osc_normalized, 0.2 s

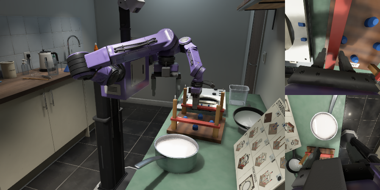R 415 -335 298, 0 0 -100, -95 -31 0, 86. L 463 99 90, 0 1 -100, 0 -100 -1, 42. Base. Camera 684 -1131 578, -40 86 -32, 91 42 -2

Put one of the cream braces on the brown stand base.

[0.106, 0.179, -0.087, -0.002, 0.001, 0.111, 0.01, -0.002, 0.010, 0.189, 0.000, 0.000, 0.000, 0.11, 0.000, 0.000, 0.000]
